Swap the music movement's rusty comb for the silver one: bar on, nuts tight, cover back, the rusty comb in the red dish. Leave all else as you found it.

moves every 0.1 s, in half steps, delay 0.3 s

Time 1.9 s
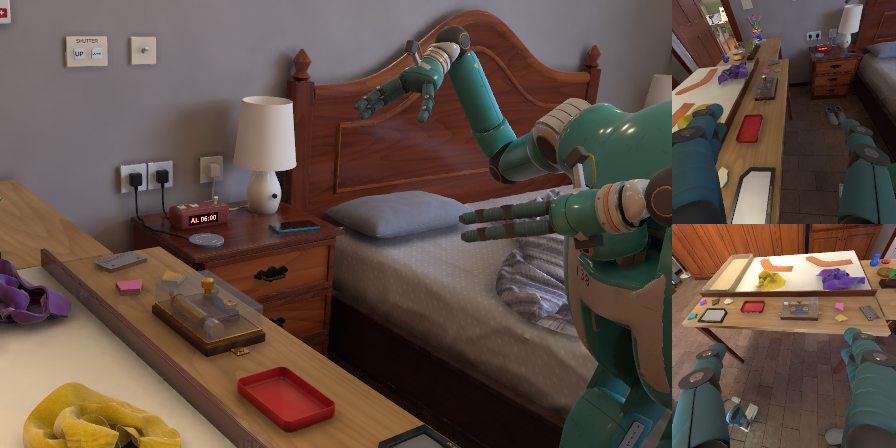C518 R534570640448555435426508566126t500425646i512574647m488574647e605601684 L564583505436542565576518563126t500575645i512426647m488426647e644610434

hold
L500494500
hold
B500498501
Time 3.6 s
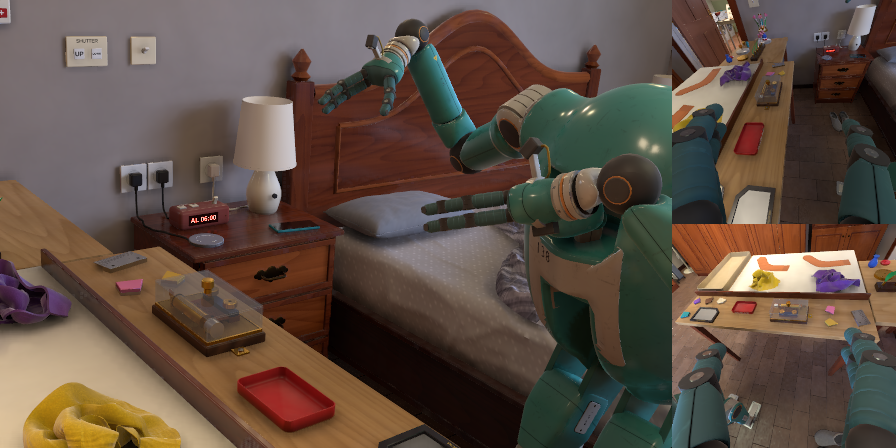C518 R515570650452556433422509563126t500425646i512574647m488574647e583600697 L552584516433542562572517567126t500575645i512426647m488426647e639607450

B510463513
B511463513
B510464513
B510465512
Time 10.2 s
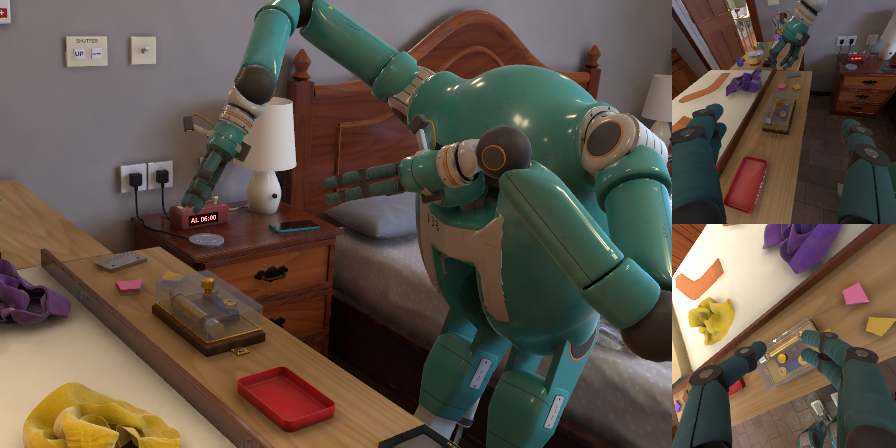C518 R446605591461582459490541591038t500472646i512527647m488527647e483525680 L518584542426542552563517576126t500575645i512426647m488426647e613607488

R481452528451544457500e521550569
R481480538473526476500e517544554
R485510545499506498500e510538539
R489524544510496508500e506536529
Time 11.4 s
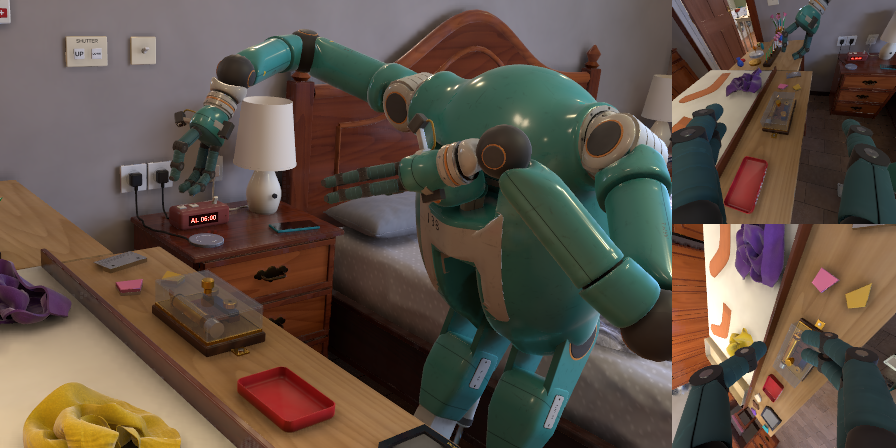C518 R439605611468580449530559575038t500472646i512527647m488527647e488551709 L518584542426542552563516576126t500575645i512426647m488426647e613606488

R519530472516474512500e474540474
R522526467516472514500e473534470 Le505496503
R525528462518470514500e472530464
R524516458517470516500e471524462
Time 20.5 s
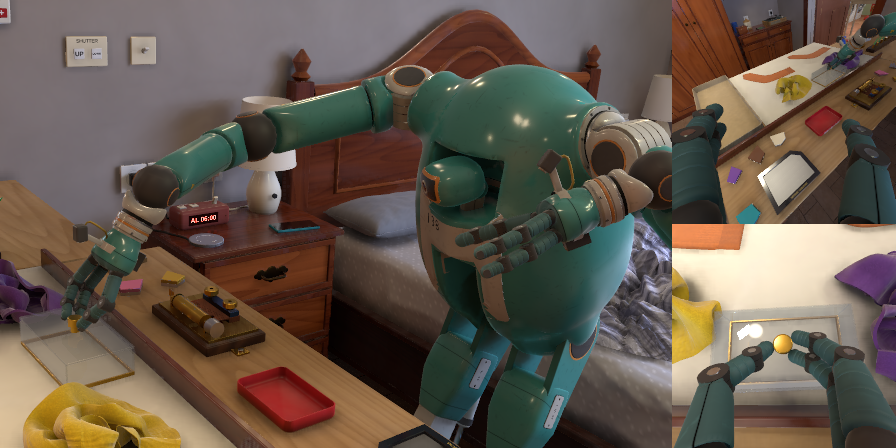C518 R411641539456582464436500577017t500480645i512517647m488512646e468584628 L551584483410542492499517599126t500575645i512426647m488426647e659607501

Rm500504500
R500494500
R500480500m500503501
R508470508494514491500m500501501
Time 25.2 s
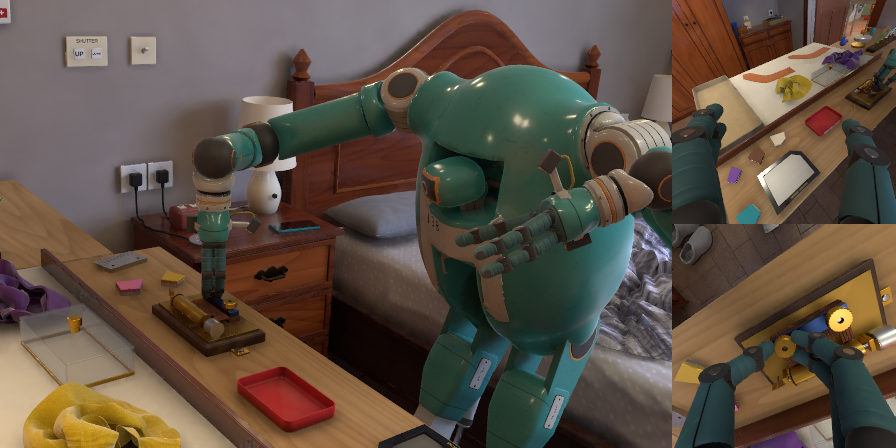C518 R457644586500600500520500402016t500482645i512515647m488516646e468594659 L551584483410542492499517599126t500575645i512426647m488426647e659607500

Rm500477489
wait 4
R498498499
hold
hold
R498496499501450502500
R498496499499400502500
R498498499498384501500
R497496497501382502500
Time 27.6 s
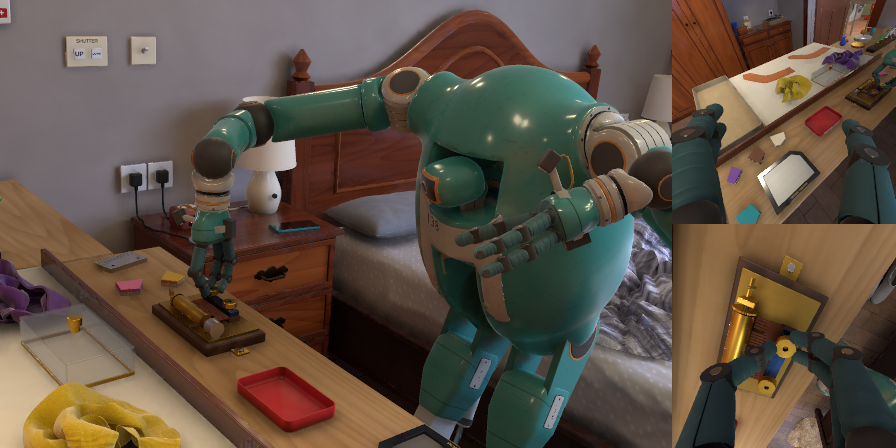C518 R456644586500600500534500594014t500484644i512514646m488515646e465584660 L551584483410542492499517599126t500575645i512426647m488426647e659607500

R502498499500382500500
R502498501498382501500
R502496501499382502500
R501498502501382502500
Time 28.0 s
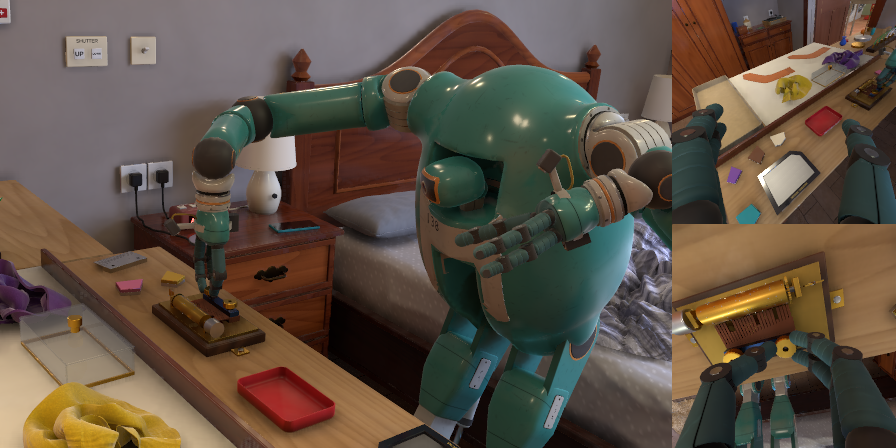C518 R456644585500600500447500585014t500484644i512514646m488516646e464581660 L551584483410542492499517599126t500575645i512426647m488426647e659607500

R501498502500382500500
R501496502500382500500
R498496501501382502500
R498496501501382502500t500521490i500482492m500482492
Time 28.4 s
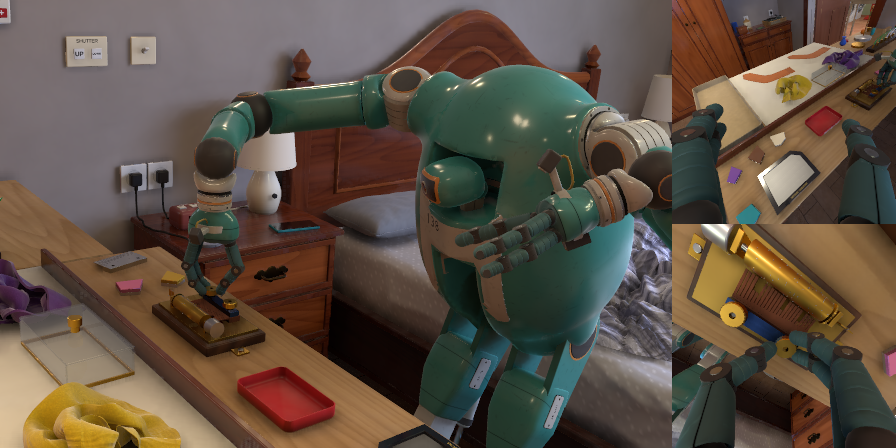C518 R457644586500600500401500512014t500484644i512514646m488515646e464579660 L551584483410542492499517599126t500575645i512426647m488426647e659607500

R498496501500382500500t500508497i500494498m500494498
R498498501500390500500t500499500i500501500m500501500
R498498501500432500500t500498500i500502500m500502500
R500498500500476500500t500498500i500503500m500504500
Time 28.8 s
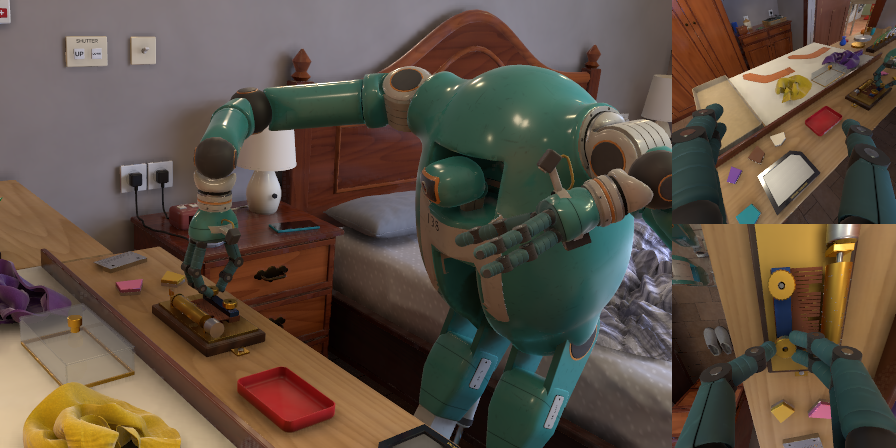C518 R457644586500600500429500430014t500484644i512514646m488515646e464577660 L551584483410542492499517599126t500575645i512426647m488426647e659607500

Rt500497500i500504500m500504500
Rt500495500i500508500m500505500
Rt500495500i500506500
R500500500t500498500m500503500
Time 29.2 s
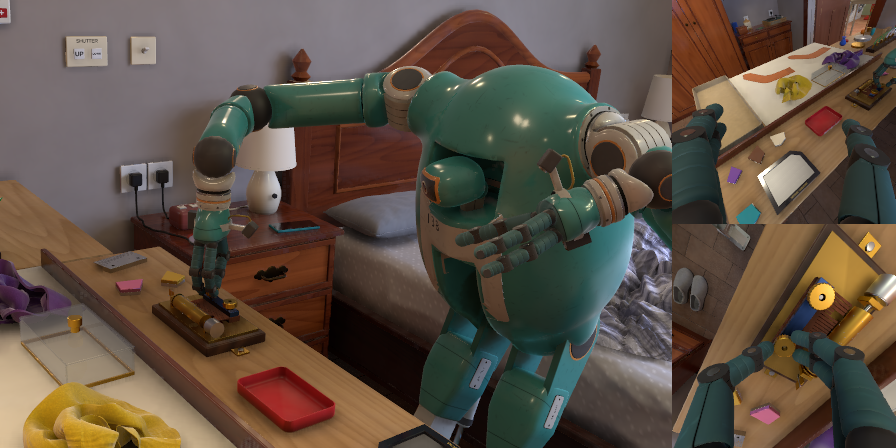C518 R457643586500600500473500404019t500480645i512516647m488517646e463576660 L551583483410542492499517599126t500575645i512426647m488426647e659607500

hold
R500502500
hold
hold
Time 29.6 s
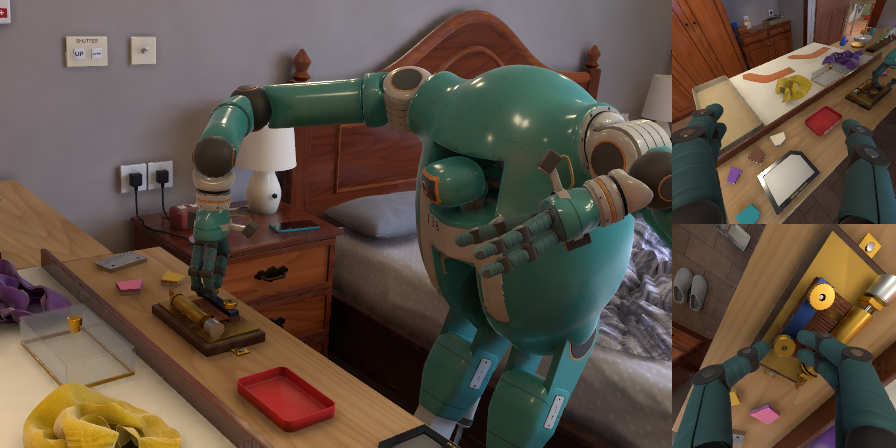C518 R457643586500600500474500403030t500475645i512523647m488522646e463576660 L551584483410542492499517599126t500575645i512426647m488426647e659607500

Rt500500501
hold
R500498500500526500500
R502498499500574500500
R502498499500606500500
R502498499499616498500
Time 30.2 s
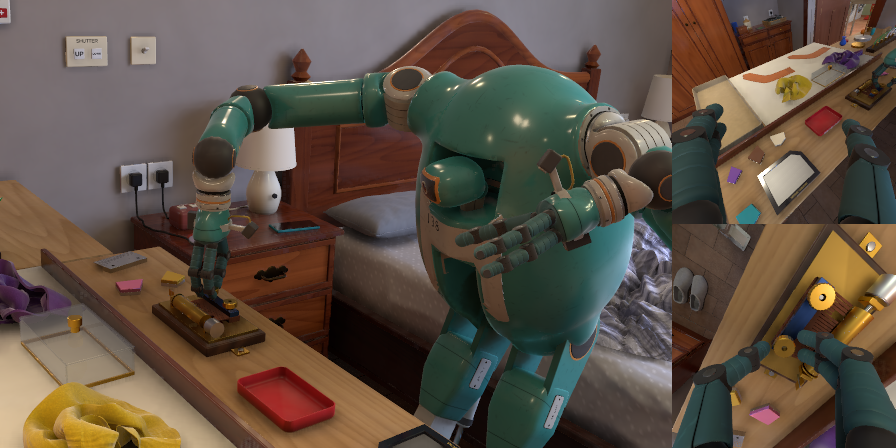C518 R457644586500600500474500404030t500476645i512523647m488523646e463576660 L551584483410542492499517599126t500575645i512426647m488426647e659607500

R500496500499618498500
R499496498500618500500
R499498498500618500500
R499500498499618498500
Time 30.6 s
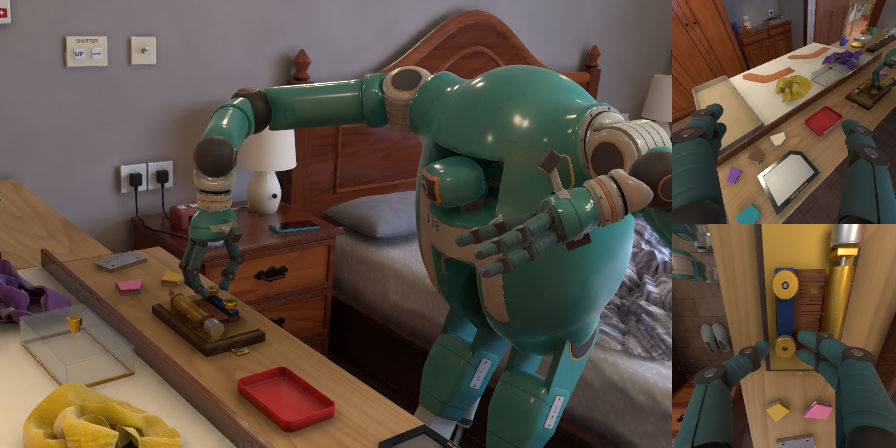C518 R457643586500600500418500443030t500476646i512523647m488523646e464578660 L551584483410542492499517599126t500575645i512426647m488426647e659607500

R500500500499618498500
R500500500500618500500
R499500498499618498500
R499500498499618498500
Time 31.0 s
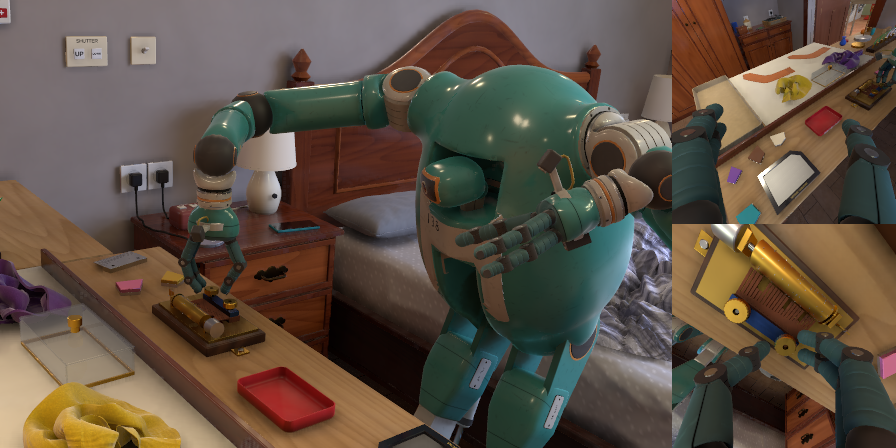C518 R457643586500600500404500529030t500476646i512523647m488523646e464579660 L551584483410542492499517599126t500575645i512426647m488426647e659607500

R498500501502618499500
R498500501501618498500
R498500501499616498500
R498500501500616500500
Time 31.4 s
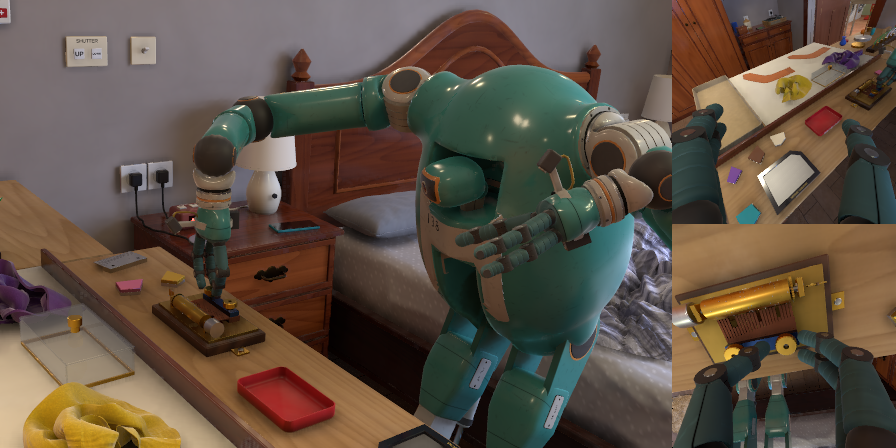C518 R457643585500600499463501593030t500476646i512523647m488523646e464582660 L551584483410542492499517599126t500575645i512426647m488426647e659607500

R498500501500618500500
R500500500499618498500
R501500502499618498500
R499500502502618499500
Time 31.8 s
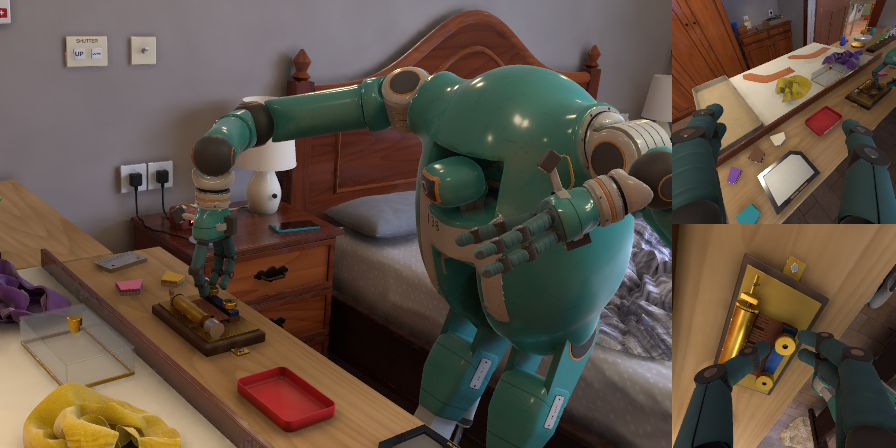C518 R456643585500600500549500587030t500476646i512523647m488523646e465584660 L551584483410542492499517599126t500575645i512426647m488426647e659607500

R499502502501618498500
R500502500499618498500
R500502500500618500500
R501504502500618500500
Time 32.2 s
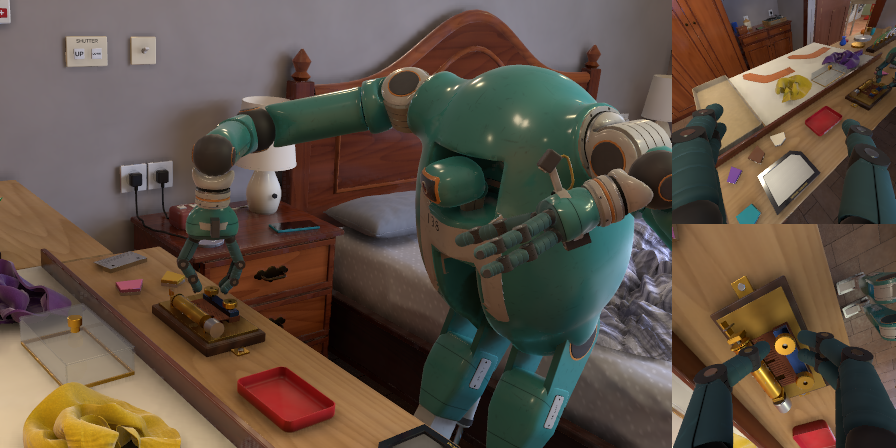C518 R456643586500600500599500516030t500476646i512523647m488523646e466587660 L551584483410542492499517599126t500575645i512426647m488426647e659607500

R502504501499618498500t500506500i500495500m500496501e504512501
R502502501499616498500
R501502502502590499500t500506500i500495500m500496500
R500502500502544499500t500506500i500495500m500494500
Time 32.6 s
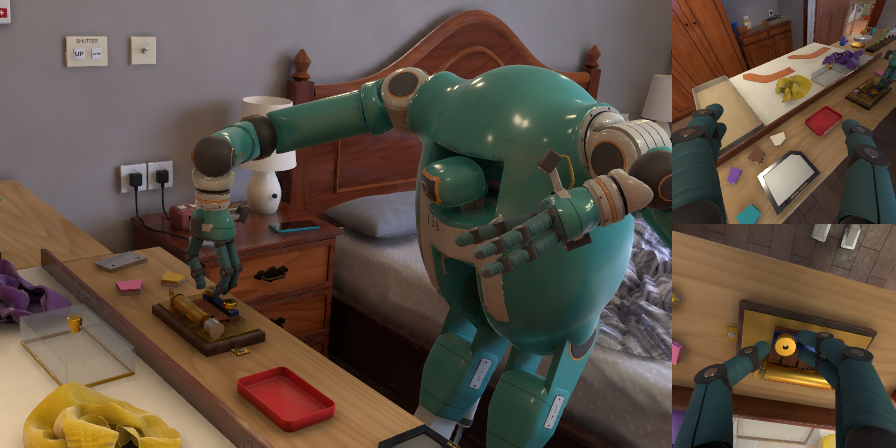C518 R456643586500600500574500433030t500476646i512523647m488523646e467591660 L551584483410542492499517599126t500575645i512426647m488426647e659607500

Rt500506500i500495500m500494500
Rt500501500i500499500
Rt500506498i500497499m500497499
R500502500498472501500t500514494i500491496m500491496
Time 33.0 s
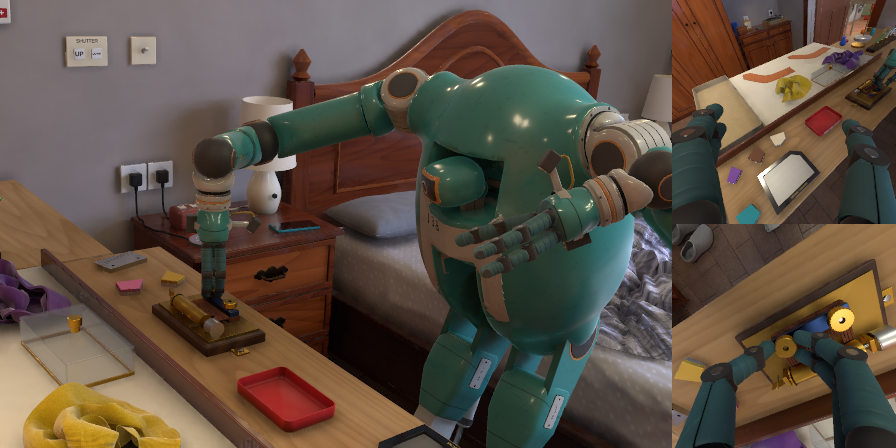C518 R456644586500600500520500402019t500482646i512518647m488519647e468593660 L551584483410542492499517599126t500575645i512426647m488426647e659607500

R500502500498426501500t500521490i500485494m500486494
R499500498500394500500t500517492i500488495m500489495
R499498498501384502500t500517492i500488495m500489495
R501498498501382502500t500519492i500486495m500487495
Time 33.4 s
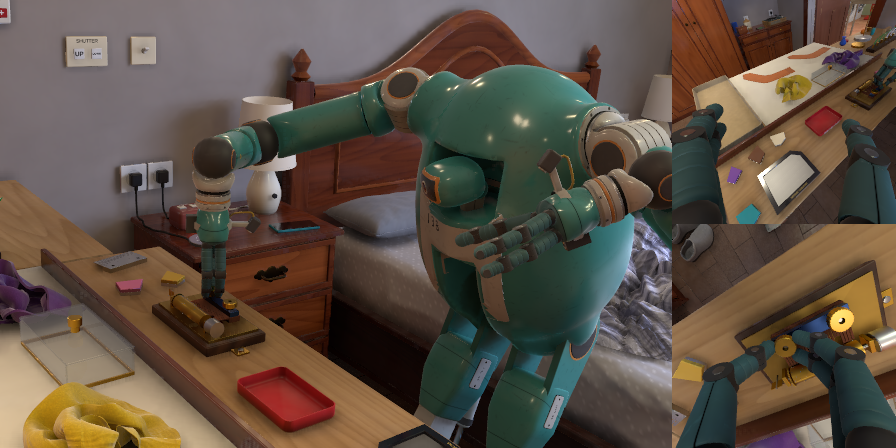C518 R456644586500600500528500404016t500483646i512517647m488516647e468593660 L551584483410542492499517599126t500575645i512426647m488426647e659607500

R501498498500382500500t500520491i500485495m500486495
R501498498500382500500t500522489i500484494m500485494
R501498498499382502500
R501498498499382502500
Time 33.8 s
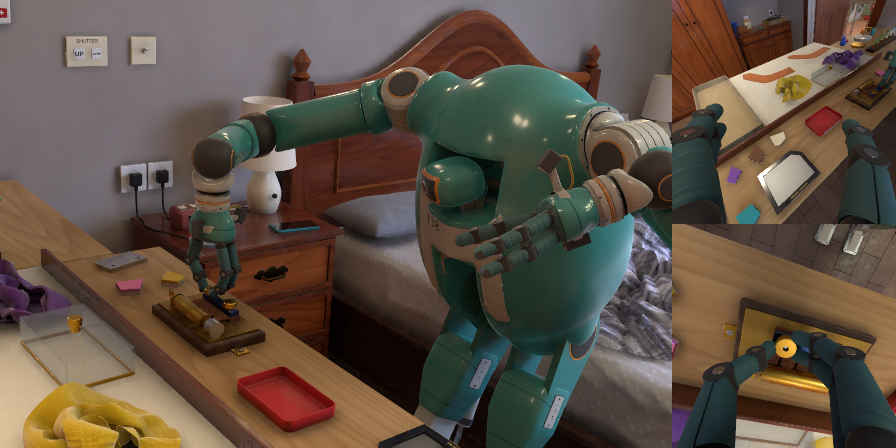C518 R456644586500600500590500457015t500484646i512516646m488515646e466589660 L551584483410542492499517599126t500575645i512426647m488426647e659607500

R501498498500382500500
R502498499500382500500
R502498499501382502500
R502498499501382502500
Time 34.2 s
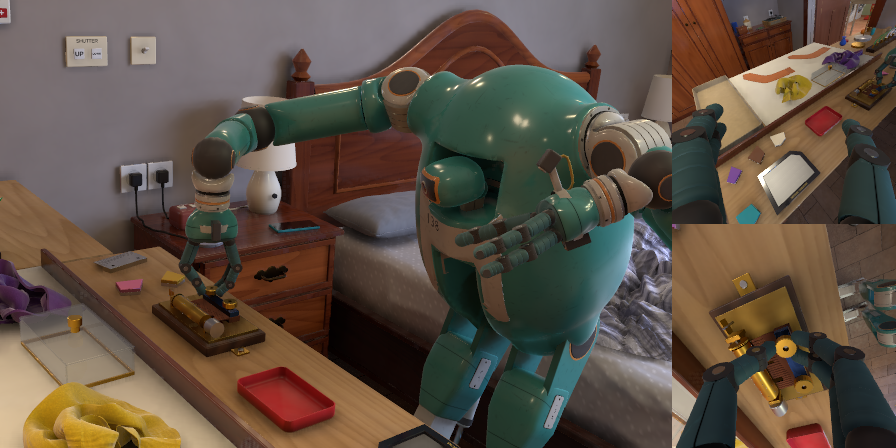C518 R456644586500600500590500543014t500484645i512516646m488515646e465586660 L551584483410542492499517599126t500575645i512426647m488426647e659607500

R502498499499382502500
R502498501498382501500
R502498501500382500500
R501498502501382502500
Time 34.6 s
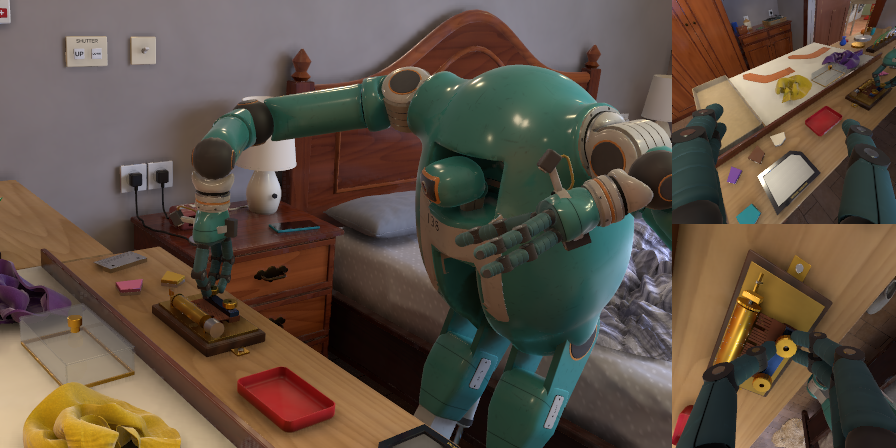C518 R456644585500600500522500597014t500484645i512516646m488515646e465583659 L551584483410542492499517599126t500575645i512426647m488426647e659607500

R501498502499382502500
R501498502498382501500
R500498500500382500500
R500498500501382502500
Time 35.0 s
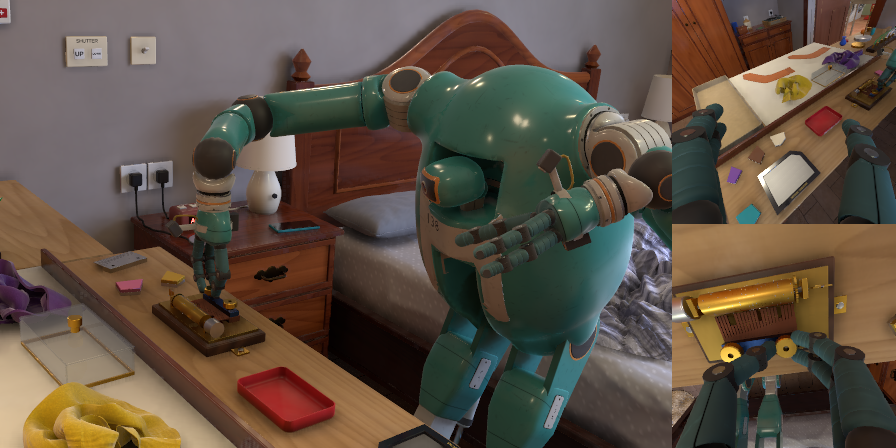C518 R457644585500600500438500578014t500484645i512516646m488515646e464581660 L551584483410542492499517599126t500575645i512426647m488426647e659607500

R498498501501382502500
R498498501500382500500
R498498501498382501500
R498498499498382501500t500511496i500492497m500492497
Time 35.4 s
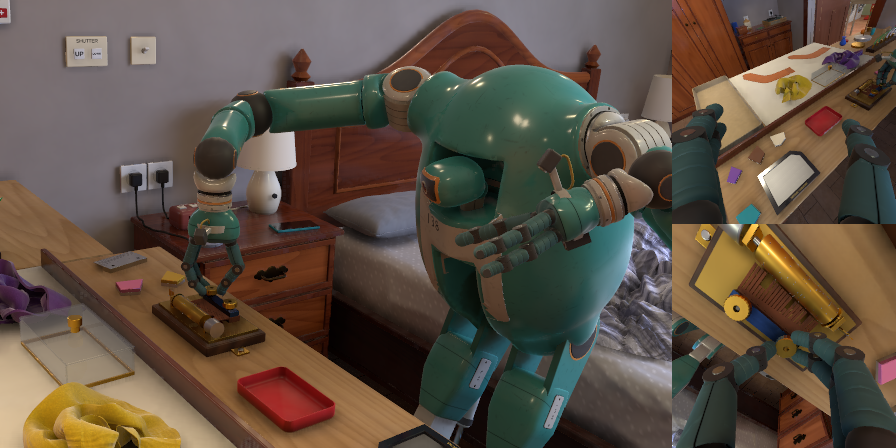C518 R457644586500600500400500501014t500484645i512516646m488515646e464578660 L551584483410542492499517599126t500575645i512426647m488426647e659607500

R498498499501382502500t500501500i500499500m500499500
R499498498501408502500t500499500i500502500m500502500
R499498498500456500500t500498500i500503500m500503500
Rt500497499i500504500m500504500
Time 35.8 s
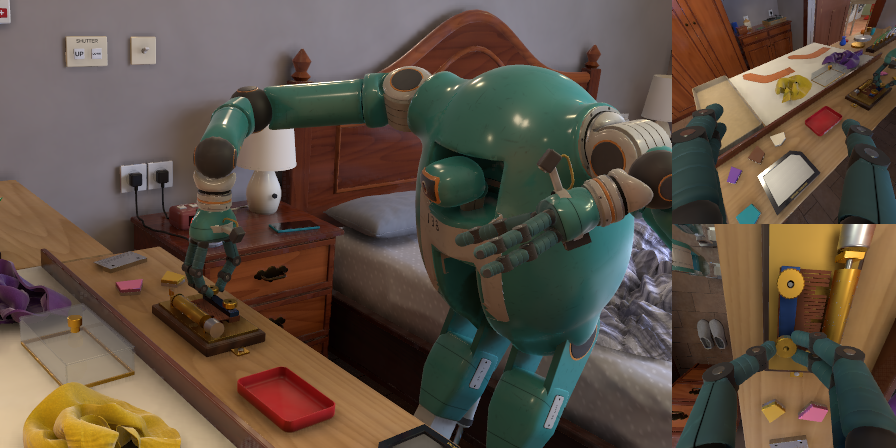C518 R457644586500600500429500430014t500484645i512516646m488515646e464577661 L551584483410542492499517599126t500575645i512426647m488426647e659607500

Rt500495499i500506500m500506500
Rt500495499
Ri500503500
R500500500500522500500
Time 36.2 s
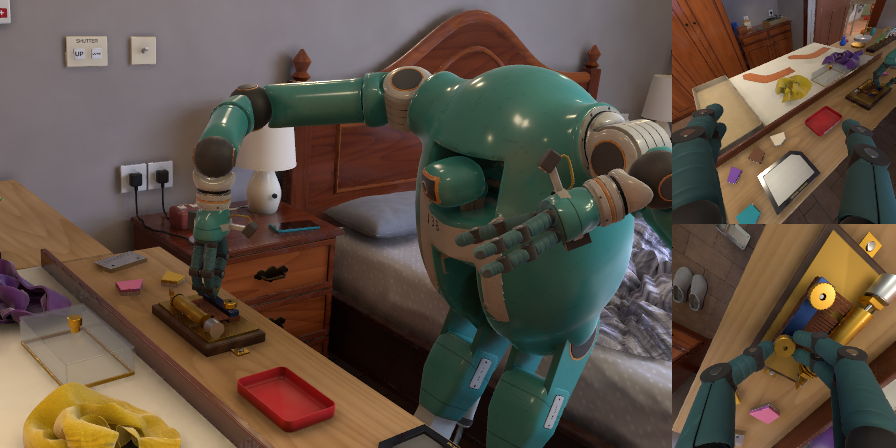C518 R456643586500600500474500403021t500480646i512519647m488518646e463576660 L551584483410542492499517599126t500575645i512426647m488426647e659607500

R502500499500570500500
R502498499499604498500
R502498499499616498500
R500498500499618498500t500501500
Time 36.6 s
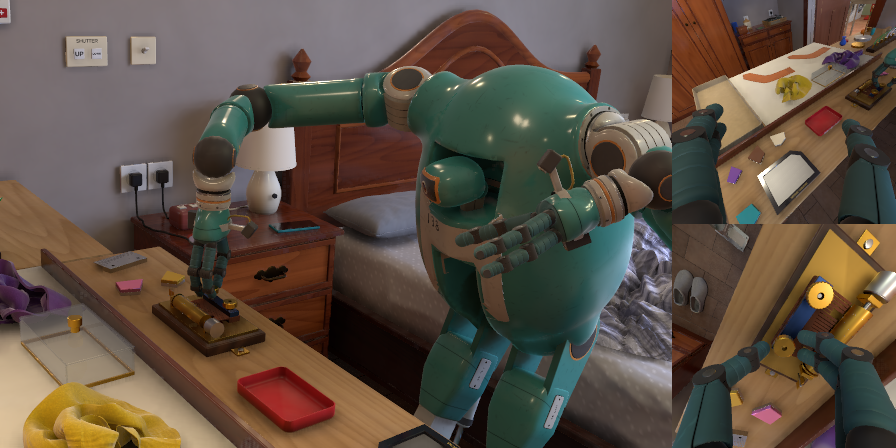C518 R456643586500600500467500405030t500475645i512523647m488523647e463576660 L551584483410542492499517599126t500575645i512426647m488426647e659607500

R500498500500618500500
R500498500502618499500
R499498498499618498500
R499500498499616498500
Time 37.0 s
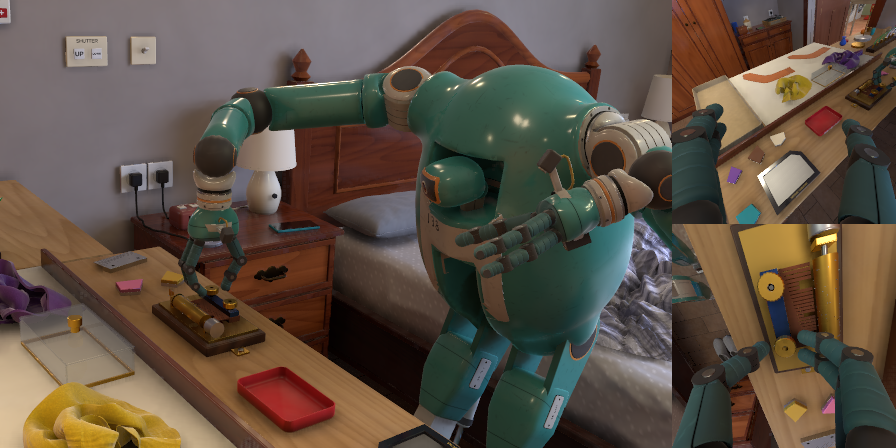C518 R457643586500600500408500461031t500475645i512523647m488523647e464578660 L551584483410542492499517599126t500575645i512426647m488426647e659607500

R500500500499618498500
R499500498500618500500
R499500498502618499500
R498500501499618498500
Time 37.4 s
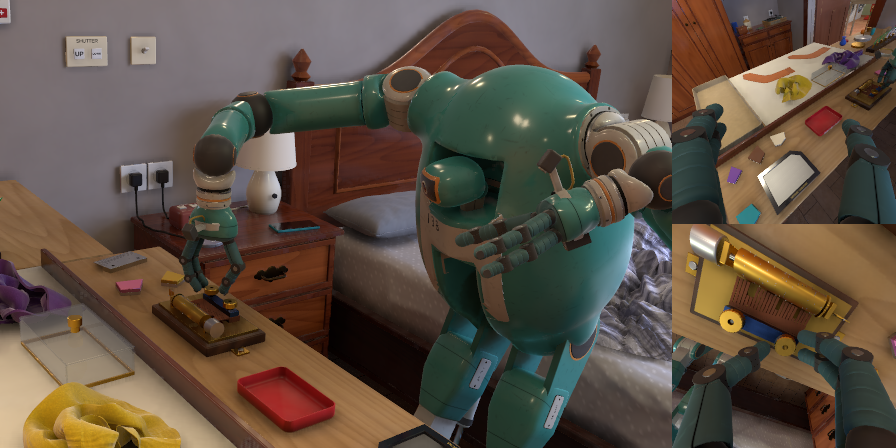C518 R457643586500600500412500547030t500476645i512523647m488523647e464580660 L551584483410542492499517599126t500575645i512426647m488426647e659607500

R498500501499618498500e501504502
R498500501500618500500
R498500501500618500500
R500500500499618498500
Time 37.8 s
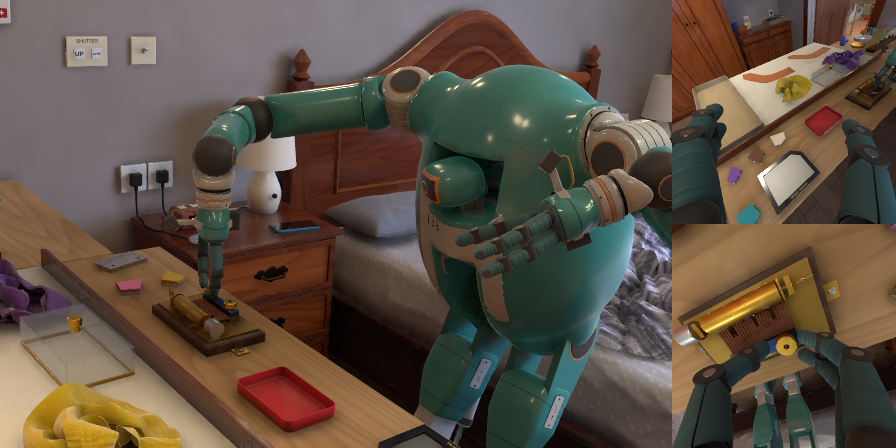C518 R457643585500600500482500598030t500476645i512523647m488523647e464582660 L551584483410542492499517599126t500575645i512426647m488426647e659607500

R501500502501618498500
R498500501501618498500
R499502502500618500500
R501502502500618500500
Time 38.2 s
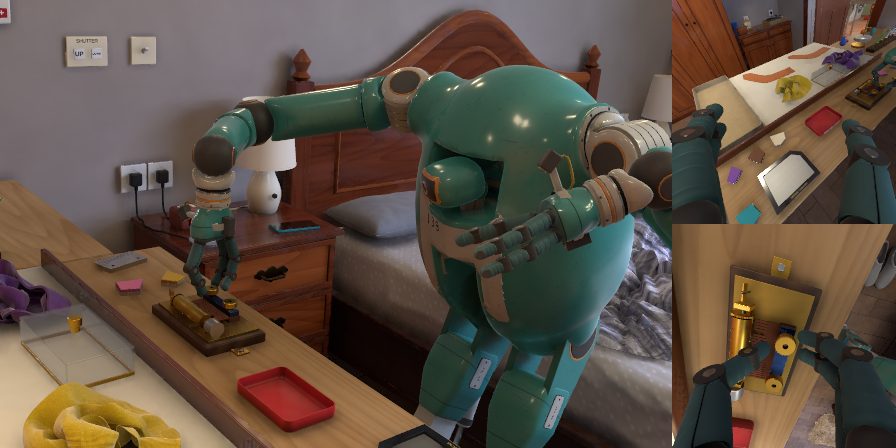C518 R456643585500600500566500575030t500476645i512523647m488523647e465584660 L551584483410542492499517599126t500575645i512426647m488426647e659607500

R501500502499618498500
R499502502499618498500
R500504500499618498500
R502504499501616498500t500504500i500495500m500495500
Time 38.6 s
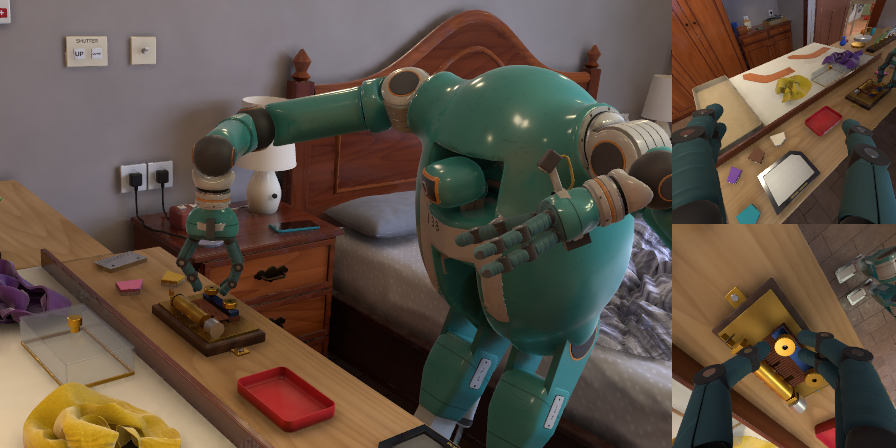C518 R456643586500600500600500496030t500476645i512523647m488523647e466587660 L551584483410542492499517599126t500575645i512426647m488426647e659607500

R502504501502616499500
R501502502500596500500i500495500m500495500
R500500500500550500500t500504500i500495500m500495500
Rt500504500i500495500m500495500
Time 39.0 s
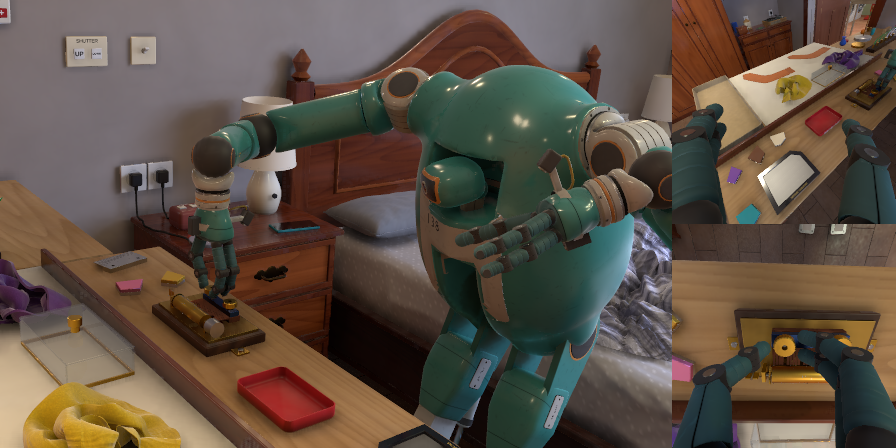C518 R456643586501600500559499420029t500477645i512522647m488523647e467591660 L551584483410542492499517599126t500575645i512426647m488426647e659607500

Ri500495500m500495500
Ri500498499m500498499
R500500500500476500500t500510496i500492497m500492497
R498500501500430500500t500518492i500486494m500486494
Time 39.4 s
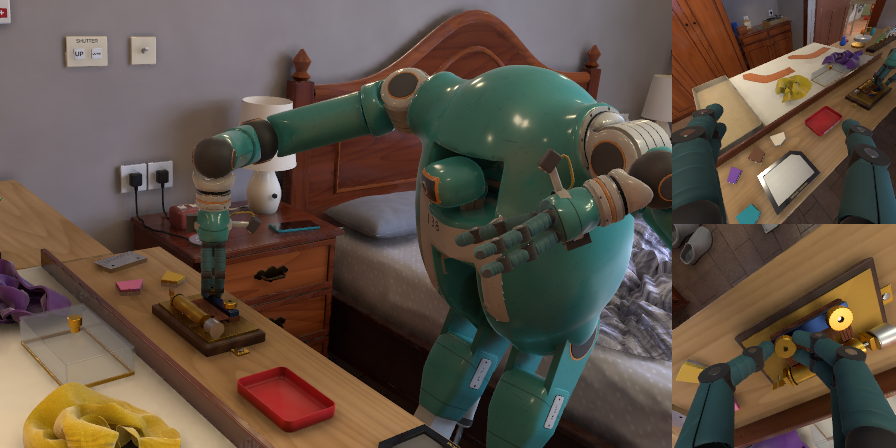C518 R456644586500600500519500402019t500481645i512517647m488518647e468593660 L551584483410542492499517599126t500575645i512426647m488426647e659607500

R498500501500396500500t500520490i500484493m500484493
R499500498498384501500t500520491
R499500498499382502500i500484494m500484494
R499498498501382502500
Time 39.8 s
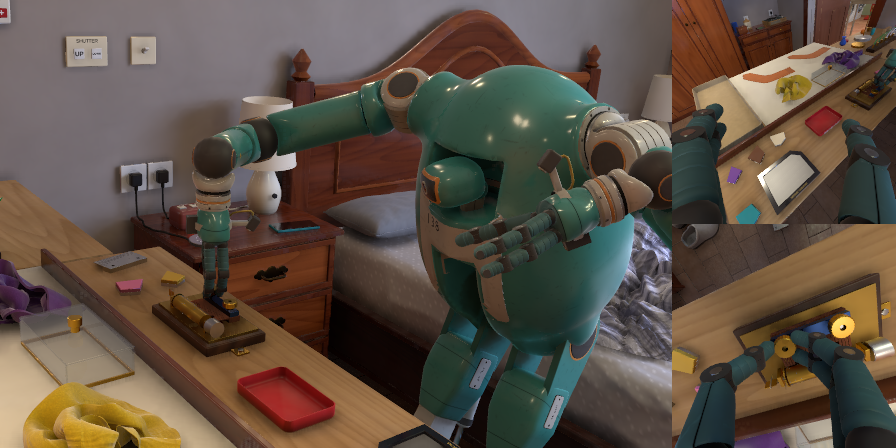C518 R456644586500600500543500410016t500483645i512515646m488516646e467592660 L551584483410542492499517599126t500575645i512426647m488426647e659607500

R499498498501382502500
R499498498500382500500
R501498498500382500500
R501498498499382502500
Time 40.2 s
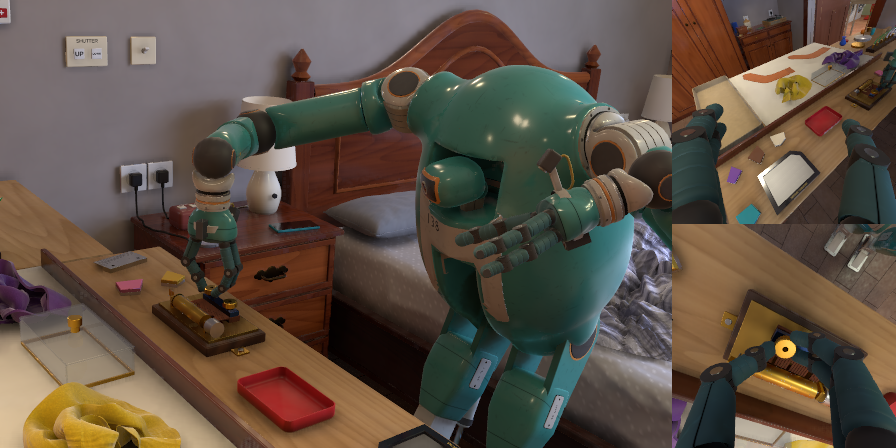C518 R456644586500600500597500476014t500483645i512515646m488515646e466588660 L551584483410542492499517599126t500575645i512426647m488426647e659607500

R501498498499382502500
R501498498501382502500
R501498498501382502500
R502498499500382500500
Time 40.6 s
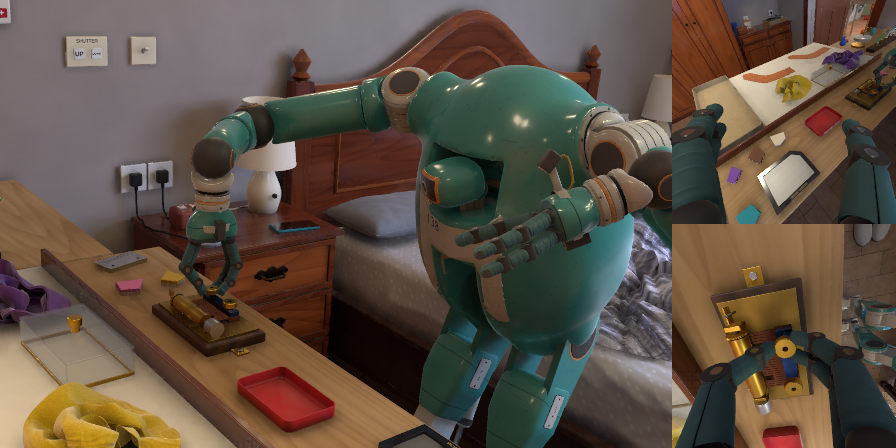C518 R456644586500600500580500561014t500483645i512515646m488515646e465585660 L551584483410542492499517599126t500575645i512426647m488426647e659607500

R502498499498382501500
R502498499498382501500
R502498499501382502500
R502500499501382502500
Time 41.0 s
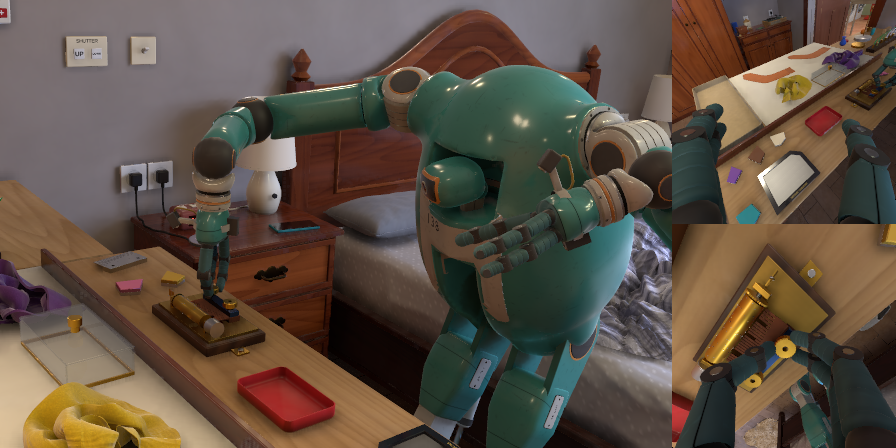C518 R456644585500600500514500599014t500483645i512515646m488515646e464582660 L551584483410542492499517599126t500575645i512426647m488426647e659607500

R502498499498382501500
R501498502498382501500
R500498500500382500500
R500498500501382502500
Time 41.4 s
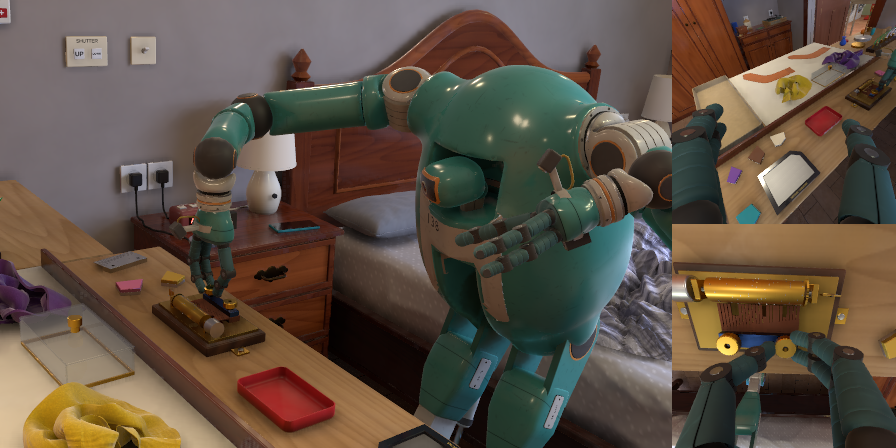C518 R457644586500600501431499573014t500483645i512515646m488515646e464580660 L551584483410542492499517599126t500575645i512426647m488426647e659607500

R500498500501382502500
R500498500500382500500
R498498501500382500500t500511496i500491497m500491497
R498498501500382500500t500501500i500499500m500499500
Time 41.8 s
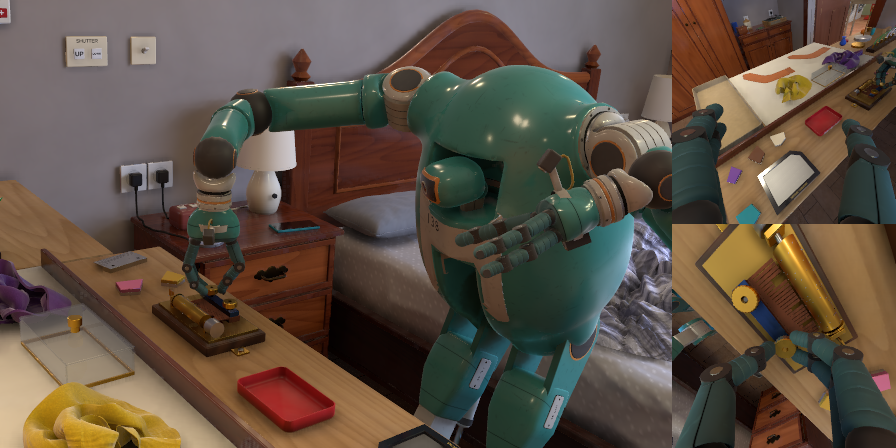C518 R457644586500600500402500481014t500483645i512514646m488515646e464578660 L551584483410542492499517599126t500575645i512426647m488426647e659607500

R500500500500404500500t500499500i500501500m500502500
R500500500500452500500t500498500i500503500m500503500
R500500500500486500500t500497499i500504499m500504499
Rt500496500i500507500m500506500
